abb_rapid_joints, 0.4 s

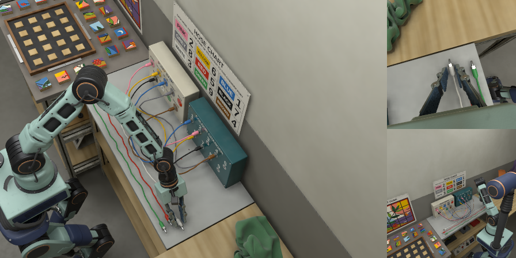R joints 10 39 -34 112 -3 21 63, 381 -393 24, -4 -42 -90, -100 10 0, 24. Torso joints 316. Base. Camera -12 -875 1543, 37 42 -83, 81 -58 6
MoveAbsJ [9.9,39.4,-33.9,111.8,-2.7,21.0,63.1], vmax, fine, tool0;
g_MoveTo 23.6;
Set_torso [316.2];
Set_base [0.0,0.0,0.0];

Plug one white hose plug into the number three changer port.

MoveAbsJ [10.1,39.3,-33.7,111.8,-2.6,21.0,62.9], vmax, fine, tool0;
g_MoveTo 13.6;
